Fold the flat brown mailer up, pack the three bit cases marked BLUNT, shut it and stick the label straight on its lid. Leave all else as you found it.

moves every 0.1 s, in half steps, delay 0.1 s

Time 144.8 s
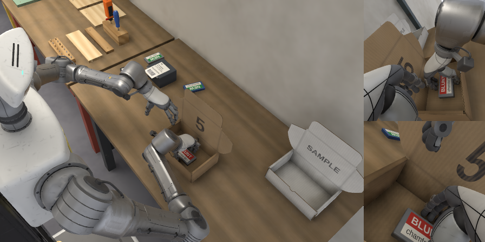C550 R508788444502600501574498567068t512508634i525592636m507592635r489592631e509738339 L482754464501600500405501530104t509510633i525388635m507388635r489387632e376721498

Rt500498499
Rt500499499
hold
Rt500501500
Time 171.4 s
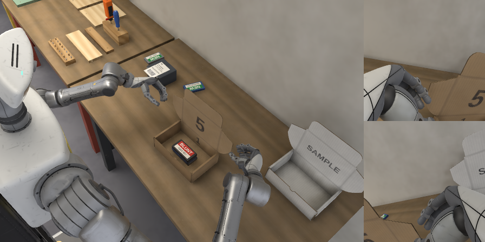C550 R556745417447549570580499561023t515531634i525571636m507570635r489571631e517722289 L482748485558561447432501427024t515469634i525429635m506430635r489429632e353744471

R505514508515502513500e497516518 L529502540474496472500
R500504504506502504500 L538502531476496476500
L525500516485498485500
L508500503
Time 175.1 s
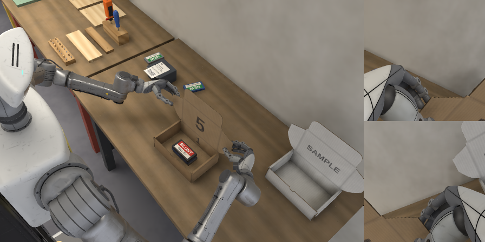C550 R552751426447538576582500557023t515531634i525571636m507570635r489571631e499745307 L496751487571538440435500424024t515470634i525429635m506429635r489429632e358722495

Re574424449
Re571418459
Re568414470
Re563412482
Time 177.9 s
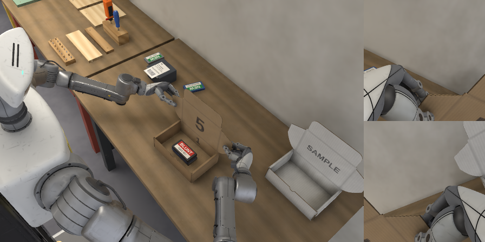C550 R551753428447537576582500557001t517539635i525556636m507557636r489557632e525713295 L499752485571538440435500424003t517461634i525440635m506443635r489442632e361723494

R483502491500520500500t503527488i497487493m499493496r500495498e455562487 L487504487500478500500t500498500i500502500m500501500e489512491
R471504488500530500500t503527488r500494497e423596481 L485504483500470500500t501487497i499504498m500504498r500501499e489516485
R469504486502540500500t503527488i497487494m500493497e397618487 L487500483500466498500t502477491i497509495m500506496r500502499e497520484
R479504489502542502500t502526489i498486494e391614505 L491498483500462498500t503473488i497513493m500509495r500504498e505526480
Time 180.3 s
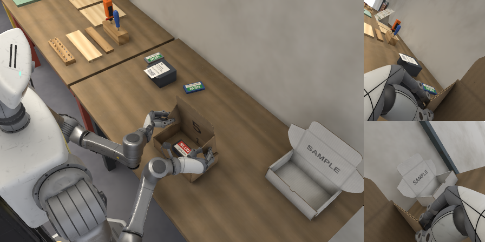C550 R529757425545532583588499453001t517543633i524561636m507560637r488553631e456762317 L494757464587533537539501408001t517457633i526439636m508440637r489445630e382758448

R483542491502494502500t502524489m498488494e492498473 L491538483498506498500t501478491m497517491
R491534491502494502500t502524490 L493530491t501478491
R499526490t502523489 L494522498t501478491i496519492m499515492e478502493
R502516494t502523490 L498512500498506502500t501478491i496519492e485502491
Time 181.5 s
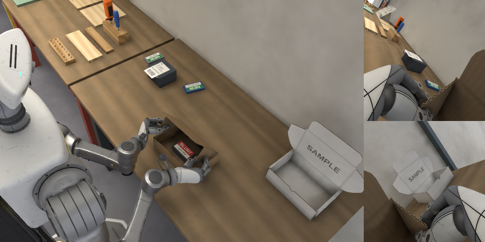C550 R526764421543530585589499455001t517542633i524560636m506559636r489553631e454762309 L489764462588530536538500407000t517457634i524441635m507442636r489445630e374760442

Rt500499500i499500500m500501500r500502500 Lt502477490i496516493
Rt500498500i499501500m500502500r500503500 Lt502477490
Rt499494500i500505499m500507499r500507500 Lt502477490
Rt498490500i501509498m500512499r500510500 Lt502477490m498514492
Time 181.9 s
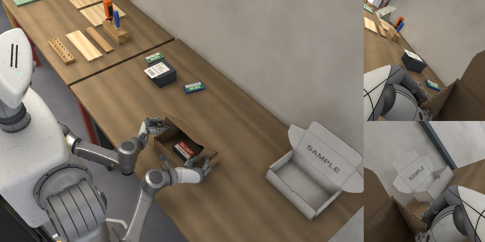C550 R526765421542531585590500456005t517541633i523563637m506561636r489555631e454762309 L489764462588531536538500407000t517457634i524441635m507442636r489445630e374760442

Rt499492501i502509498m500512499r500517501 Lt502477490
Rt499496501r500514500 Lt502477490
Ri501501500m501500500r500511500 Lt502477490
Ri500498501m500497500r500502500 Lt502477490
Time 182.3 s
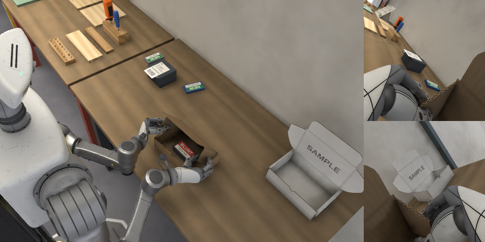C550 R526765421542531585590500456025t515532634i525572635m506574635r489571631e454762309 L490764462588530536537500407000t517457634i524442635m506442636r489445630e374760442

Ri500497501m500496500r500498500 Lt501477490
Rr500496500 Lt501477490
Lt501477490
R498500498 Lt501477490
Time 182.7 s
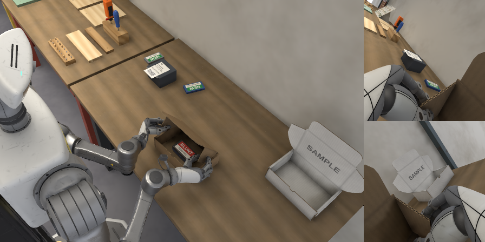C550 R526765421542531585590500456022t515532634i525570636m506570635r489572631e454762309 L490764462588530535537500407000t517457634i524442635m506442636r489445630e374760442

R478496472 Lt501477490
R450488439t500499500m500501500e460492439 Lt501477490
R471472422492494497500t499495500i500504500m500504500r500504500e485484419 Lt500477490
R525456421482486495500t499492500i500507500m500508500r500508500e542474415 Lt500477491
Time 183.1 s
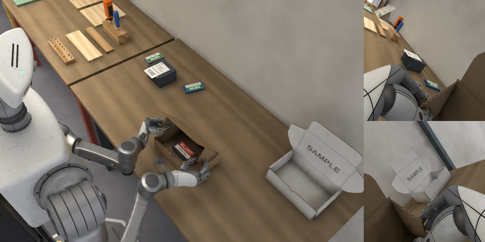C550 R521764415542531585590500456022t515532634i525570636m506570635r489570631e450761303 L490764462588530535537500407000t517457634i524442635m506443636r489445630e374760442

R560446438474480494500t498490500i500510500m500510500r500510500e587464424 Lt500477490
R563442456470478492500i500508500r500508500e606458437 Lt500477490i498515494
R552440477470476492500e613454455 Lt500477490
R540440495470476492500e618452474 Lt500477490
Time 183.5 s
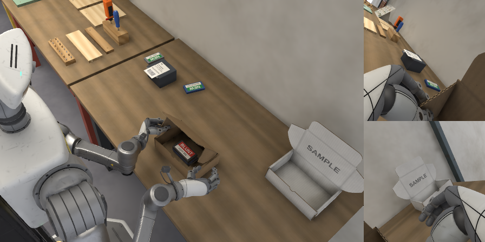C550 R529754402532544584594489469042t514522634i525580636m506580635r489580631e464754287 L490764461588530535537500407000t517457634i524442635m506443636r489445630e374760442

R531442514468478492500e618450498 Lt500477490
R526442530468478492500e617448518 Lt500477490
R517444543470478492500e614450538 Lt499477490
R508446555470476492500 Lt499477490
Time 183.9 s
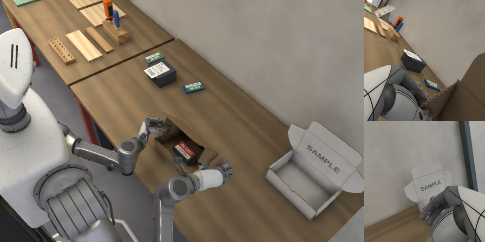C550 R537743403521561576597479489044t514521634i525581636m506581635r489582631e489743284 L490764461588530535537500407000t517457634i523442635m506443636r489445630e374760442

R498448566468476492500 Lt499477490
R489450573468478492500 Lt499477490
R481456581470478494500e582456602 Lt499477490
R472460584470476494500e571452609 Lt499477490
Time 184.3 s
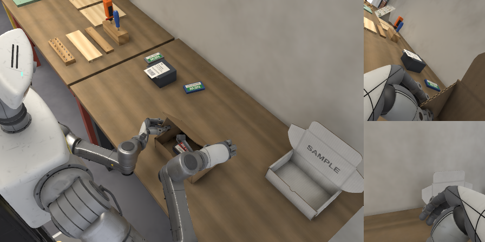C550 R537733416513576564596474511044t514521634i525581636m506581635r489582631e511734299 L490764461588530535537500407000t517457634i523442635m506443636r489445630e374760442

R462464586468476494500e559454616 Lt498477490
R454468587470476494500e544456621 Lt498477490
R444472587470476492500e532456622 Lt498477490
R436478582470478492500e520458622 Lt498477490
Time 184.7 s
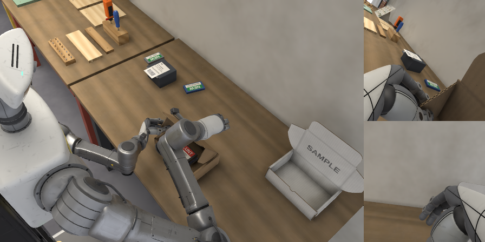C550 R530726435507588547591475534044t514521634i525581636m506581635r489582631e524724324 L490764461588530535537500407000t517457634i523442635m506443636r489445630e374760442

R425486575470478492500e508460619 Lt498477490
R415492569470476494500e497464614 Lt498477490
R408498560470476494500e485468609 Lt498477490
R403504550472478494500e475474603 Lt497477490
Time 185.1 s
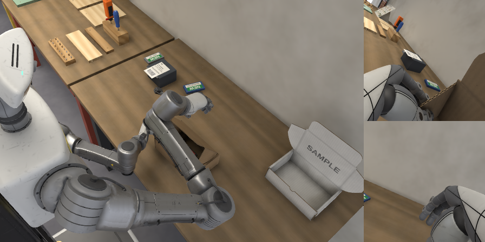C550 R514724451506596527582480554044t514521634i525581636m506581635r489582631e526716350 L490764461588530535537500407000t517457634i523442635m506443635r489445630e374760442

R426504531480484495500 Lt497477490
R467502512 Lt497477490
Lt497477490i499513494
Lt497476490m499512494
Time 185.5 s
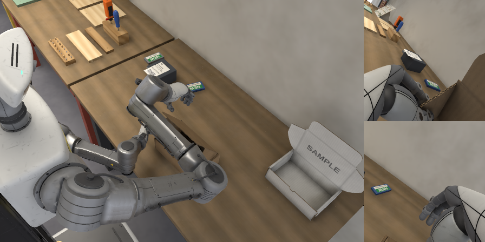C550 R500725458508599513574486565044t514521634i525581636m506581635r489582631e522712365 L490764462589530535537500407000t517458634i523443635m506444635r489445630e374760442

Lt497477490
L500502500t497477490i498512495
Lt497477490m501511494
R500498498 Lt497476490i497511495
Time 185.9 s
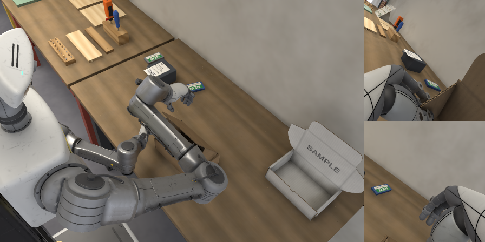C550 R500725458507599513574486565044t514521634i525581636m506581635r489582631e522712365 L490764462588531535537500407000t517458634i526443635m504444635r489445630e374760442

Lt496476490
Lt496476490
Lt496477490i497512495
Lt496477490
R497504492 Lt496477490
R485516477500498500500 Lt496477490
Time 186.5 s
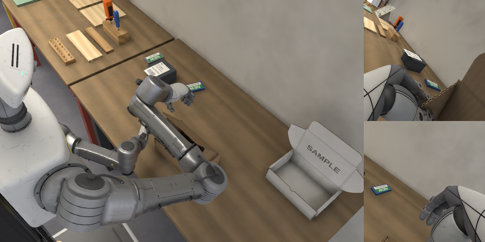C550 R500725458507599513574486565044t514521634i525581636m506581635r489582631e522712365 L490764462588531535537500407000t517458634i524443635m506444635r489445630e374760442

R476526464 Lt496477490i498513494
R472532464502500498500 Lt496477490
R472534470504500494500 Lt495477490
R476538476509500491500 Lt495476490i498512495
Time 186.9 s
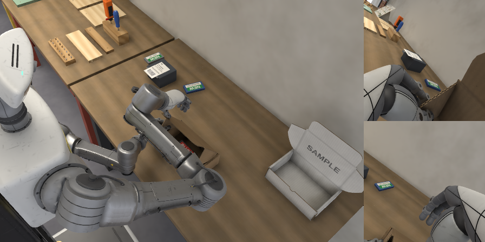C550 R496730452508599514574485566043t514523634i525581636m506581635r489582631e521717360 L490765462588531535537500407000t517458634i525443635m506444635r489445630e374760442

R481540483511502487500t499495500e494522476 Lt495476490i498511495
R487540487515502483500t499492501e495518478 Lt495475489
R493540491517502479500t499491501 Lt495476490r500501500
R498540496515500481500t499492501 Lt495476490i498510496
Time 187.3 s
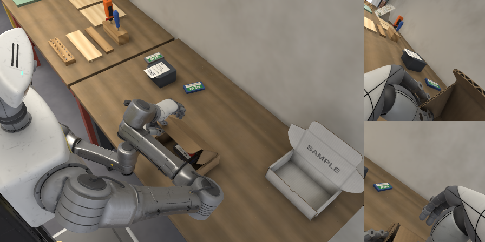C550 R492738448519595524572470563041t514524634i525581636m506581635r489582631e519723355 L490765462588531535537500407000t517459634i525444635m506444635r489445630e374760442

R502536500511500487500t499492501 Lt495476490
R506534504507500492500t499492501 Lt495475490
R511530509500500500500 Lt495476490r500501500
R513522511489500509500t499494500 Lt495476490
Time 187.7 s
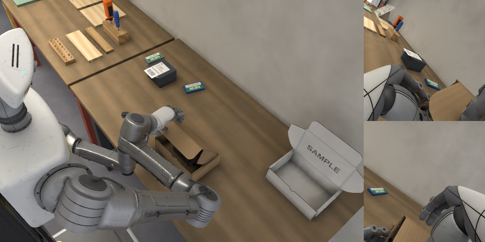C550 R493744449526592530569460560045t514520634i525581636m506581635r489582631e518725352 L490765462588531535537500407000t517459634i526443635m506444635r489445630e374760442

R513516511483500519500e508486507 Lt495476490
R511514511480498523500t500499500 Lt495476490r500501500
R511512509481498521500t500501500 Lt495476490
R511512509481498521500t500502500 Lt495476490
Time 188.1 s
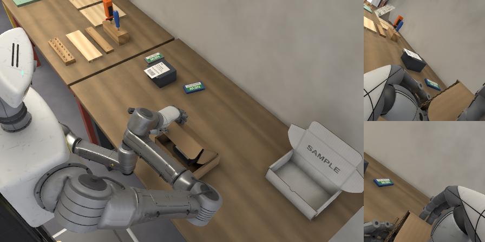C550 R495748451515597520573476564050t513515634i525581636m506581635r489582631e519723353 L490765462588531535537500407000t517458634i526443635m506444635r489446630e374760442

R509512509483500519500t500499500 Lt495476490r500501500
R506506504491500511500t501509499i500495499m500498500r500497500 Lt495476490
Rt501510499r500494500 Lt495476490
R498502498t501511499i500496499 Lt495476490r500501500
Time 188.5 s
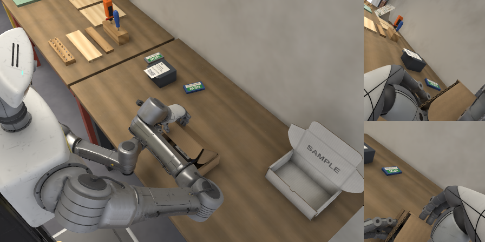C550 R497750453501600508575494566051t513514634i525581635m506581635r489582631e520722355 L490765462588531535537500407000t517458634i526443635m506444635r489447630e374760442

R498502498500500498500 Lt495476490
Rt501510500r500499500 Lt495476489
Lt494476489r500501499
Lt494476489
